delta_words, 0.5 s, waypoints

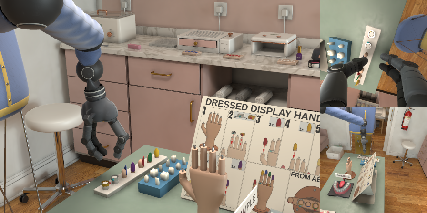R -175 616 1349, 13 99 3, -92 11 38, 32, tips 0 -27 176, 15 27 178, -15 27 178. Camera 715, -1 33 94, 100 3 0

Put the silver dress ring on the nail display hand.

R right 14 down 8 near 29 tipaway 2 cw 42 tipleft 8 close 4t500502500i500498500m500498500
